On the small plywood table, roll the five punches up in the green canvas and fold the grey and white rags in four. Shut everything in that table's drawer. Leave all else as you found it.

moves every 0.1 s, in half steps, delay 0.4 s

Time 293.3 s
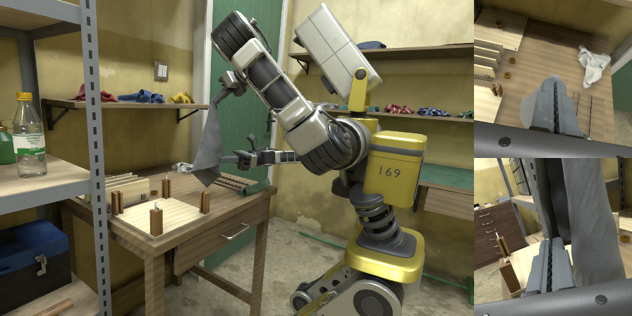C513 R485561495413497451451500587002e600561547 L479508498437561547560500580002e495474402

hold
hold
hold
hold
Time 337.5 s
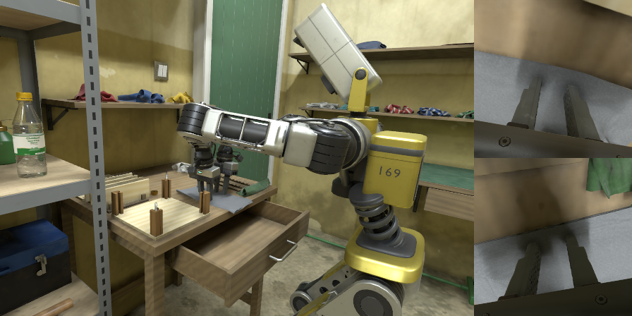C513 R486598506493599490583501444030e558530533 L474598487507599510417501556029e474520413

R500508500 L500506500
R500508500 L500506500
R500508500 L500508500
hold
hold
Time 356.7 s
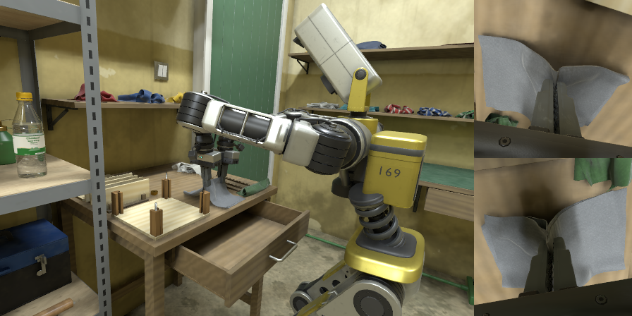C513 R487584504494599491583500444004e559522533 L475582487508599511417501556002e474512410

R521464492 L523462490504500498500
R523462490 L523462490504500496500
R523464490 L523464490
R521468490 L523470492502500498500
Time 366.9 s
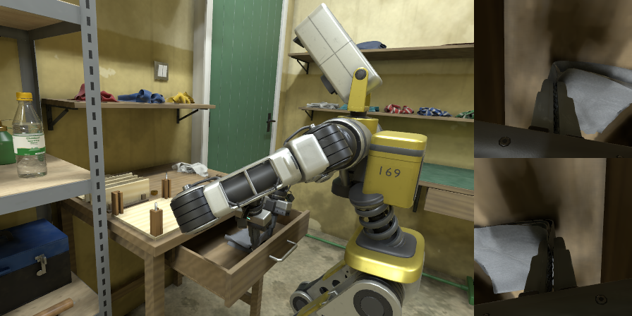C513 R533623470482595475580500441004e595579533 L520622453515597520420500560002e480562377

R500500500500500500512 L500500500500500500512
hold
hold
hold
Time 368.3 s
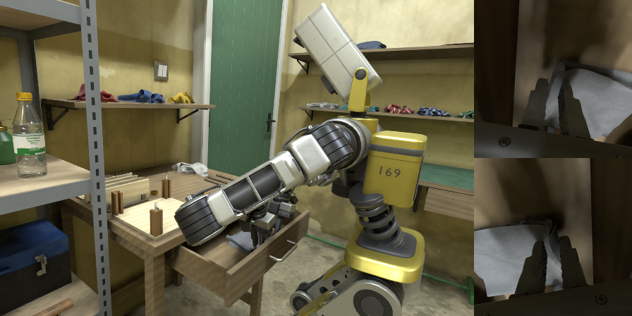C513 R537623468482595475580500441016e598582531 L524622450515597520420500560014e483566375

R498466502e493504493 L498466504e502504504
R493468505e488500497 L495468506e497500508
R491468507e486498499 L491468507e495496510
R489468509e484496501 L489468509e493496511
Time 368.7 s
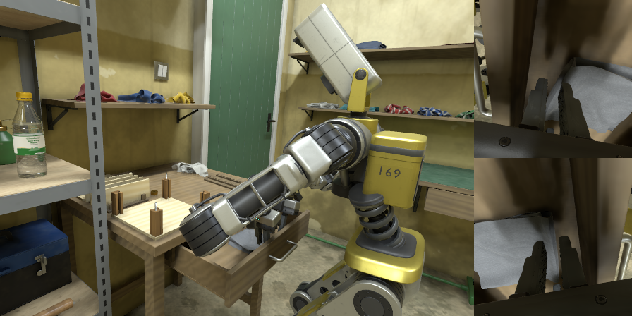C513 R538618466482595475580500441016e599585528 L525617449515597520420500560014e485569373

R489468511e484494501 L489468511e493496513
R489468511e484494501 L489470511e493496513
R489470509e482496500 L489470511e493496515
R489470509e482496500 L489470509e495496516
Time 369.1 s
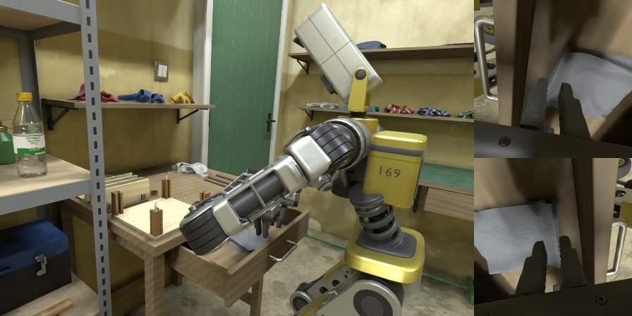C513 R536610468482595475580500441016e596585527 L524609451515597520420500560014e484568375

R489472509e484496499 L491472507e495498514
R493478507 L493476507e497498512
R495486506 L493484505
R496488504 L496490504
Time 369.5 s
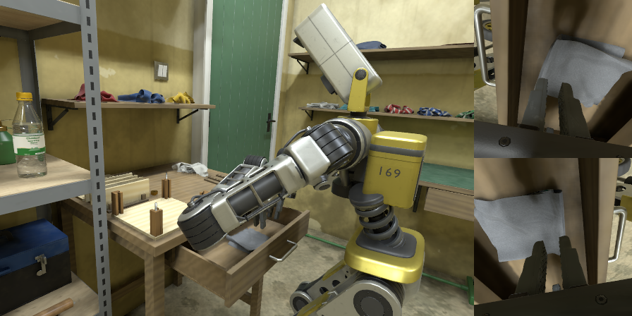C513 R534604470482595475580500441016e592584527 L521603452515597520420500560014e483568378

L498494502
L500498502
hold
R500500500
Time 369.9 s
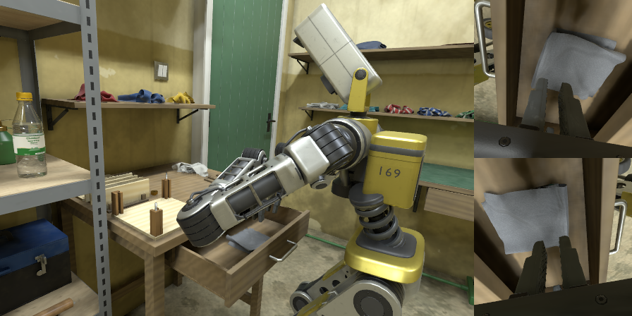C513 R533600471482595475581500441016e590583527 L520600454515597520420500560014e482567380

R500498502500500500540 L500500500500500500540
R501492510500500500540 L497492506500500500540e503506508
R504484520500500498540 L497484512500500500540e504512518
R507474533500500498514 L496474518498500500515e507518533
R508464543502500498500 L496466526e510522547
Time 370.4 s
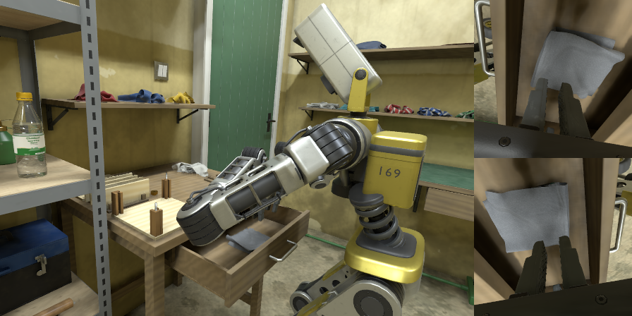C513 R533600471482595475580500441016e590582527 L520599454515597520420500560014e482567380

R509454555e506462539 L493456533e514524562
R510448565502498498500e512436561 L490452539e518522572
R509452573504498498500e524420568 L490456545498500502500e511508577
R507464579504500496500e533424559 L489464553498500504500e501488574
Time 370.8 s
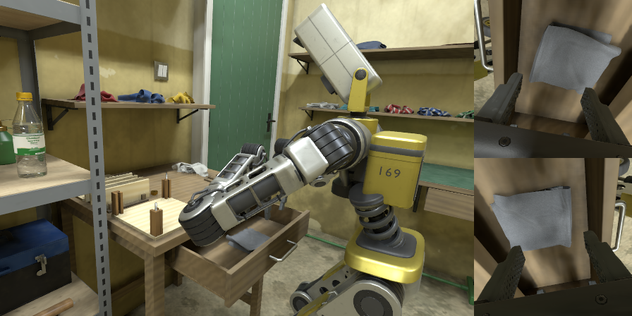C513 R534595477483595475580499441068e591579531 L519595457515597520420501560068e484570387

R502480585505502494500e538444542 L488478563496500504500e488464565
R500490588505500494500 L487492571496500504500e481448556
R500496590506500497500e538464524 L485498575498500504500e479440550
R498498592506500497500e536458523 L485498575498500504500e485442553
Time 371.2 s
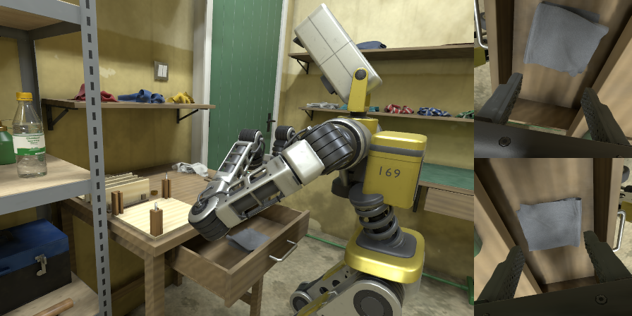C513 R536585491484596478581500441068e596564544 L517585466515597518420501560068e486572403

R498498592507500495500 L485496575496500504500e499454558
R498498592507500495500 L485496575
R496504588506500497500 L485502573498500504500
R494510584506500497500 L484510569498498504500
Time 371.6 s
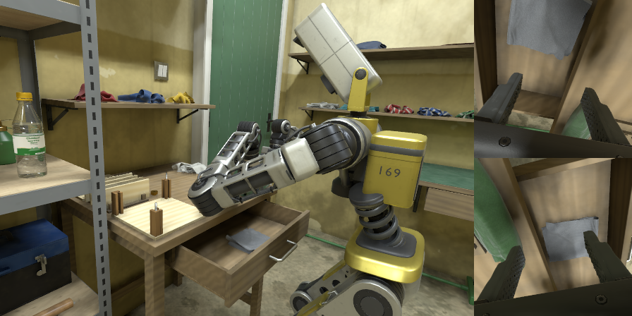C513 R536583510487597482581499441068e604556550 L514583481512598515420501560068e482560415

R494520570506500497500 L485522557498498504500
R491530553 L488530543498500502500
R491530535 L491530531
R492522523502500500500 L494522522
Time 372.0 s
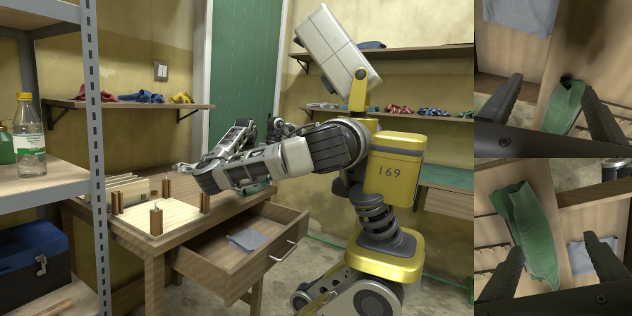C513 R535583530491598485581499441068e607552551 L511583497510599512420501560068e485554428

R497512512 L495512510
L498504504
hold
hold
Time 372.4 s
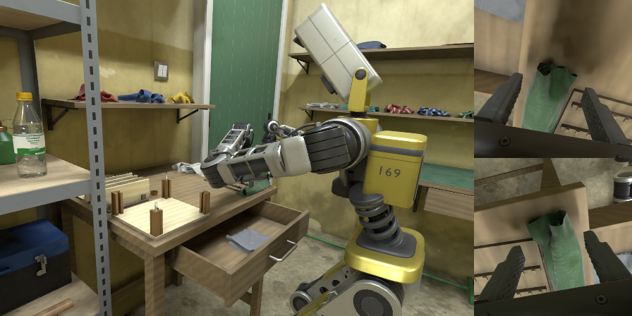C513 R533589540492599488581499441068e607553551 L509589506509599510420501560068e488554433

R500506500 L500506500
R500512498 L500512500
R500522498 L502520500
R500526498 L502526500
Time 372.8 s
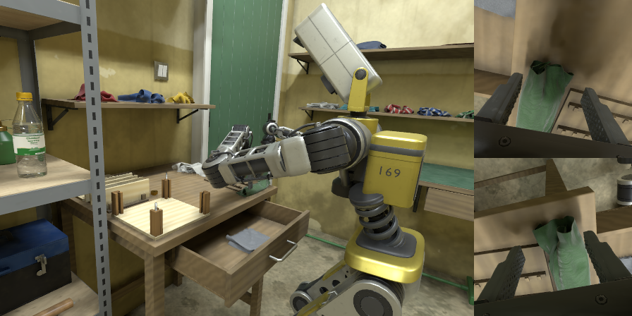C513 R533590541492599488581499441068e607553551 L508590507509599511420501560068e488554433

R498528498 L502530500
R498528496 L500528500
R500524496 L500522500
R500516498 L502516500
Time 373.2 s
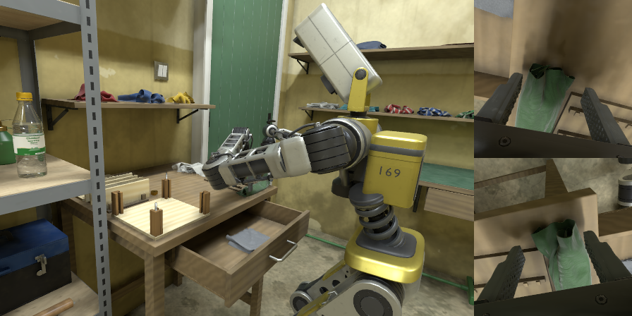C513 R533594541492599488581499441068e608554551 L508594507509599511420501560068e489556432

L502508500
R500502500
hold
hold
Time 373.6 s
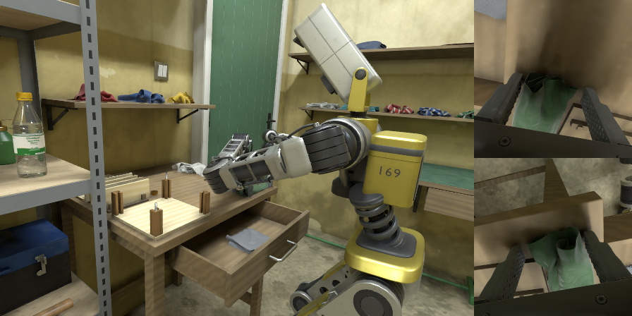C513 R533599540492599488581500441068e608556550 L509599507509599511420501560068e490558432

hold
hold
hold
L500502500
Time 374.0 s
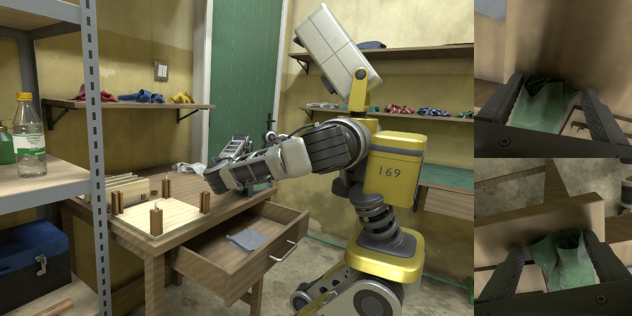C513 R533599540492599488581500441068e608556550 L509599507509599511420501560068e490558432

hold
R500502500 L500504500
L500506500
R500500500
R500500500 L500504500
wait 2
R500500500500500500460 L500504500498500500460
R500500500500500500460 L500504500498500500460
R500500500500500500460 L500504500500500500460
R500500500500500500490 L502504500500500498490
R500500500500500500492 L502504500500500498490
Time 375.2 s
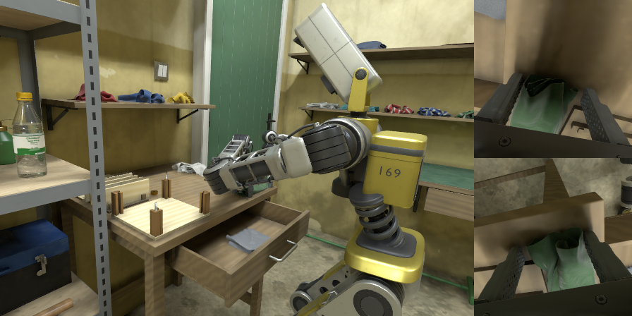C513 R533599540492599488581500441057e608556550 L509599507508599511420500560067e490558432

R500500502500500500491 L502504500500500500490
R500500502500500500495 L502504498498500500490
R500500500 L502504498498500500491
L502504500500500500492
